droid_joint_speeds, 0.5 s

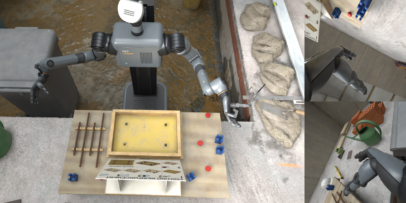R joints -26 12 63 119 77 -63 59, 316 -616 344, 88 44 -17, 35 -85 -38, 96, tips 17 -13 122, 29 106 123, 6 107 125, -18 107 121. L joints -23 28 24 128 1 -30 -84, 464 583 459, 54 81 23, -81 43 40, 96, tips 17 13 122, 29 -106 123, 6 -107 125, -13 -40 67. Torso joints 582. Base. Camera 966 121 1609, -45 -2 -89, -3 100 -1

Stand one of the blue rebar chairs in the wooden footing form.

[0.00, 0.00, 0.00, 0.00, 0.00, 0.00, 0.01, 0.00, 0.000, 0.000, 0.000, 0.000, 0.000, 0.000, 0.000, 0.000, 0.000, 0.000, 0.000, 0.000, 0.28, 0.19, 0.11, -0.21, 1.07, -0.65, 1.25, 0.00, 0.000, 0.000, 0.000, 0.000, 0.000, 0.000, 0.000, 0.000, 0.000, 0.000, 0.000, 0.000, -0.002, 0.000, 0.000, 0.000]
